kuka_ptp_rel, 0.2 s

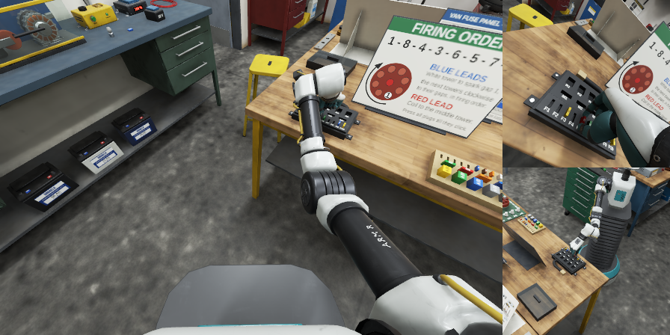R joints 56 -2 57 -24 -77 35, 699 -274 51, 3 -2 -100, 81 -58 3, 5, tips 15 34 124, 15 63 125, 7 45 63, -10 43 56, -22 42 51. Torso joints 301. Base. Camera 103 -4 530, 59 -1 -81, -1 -100 0

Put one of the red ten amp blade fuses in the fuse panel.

GRIP(9.0)
SET_thumb({thumb_x -1.1, thumb_y -4.6, thumb_z 0.2})
SET_index({index_x -1.3, index_y 4.2, index_z 0.2})
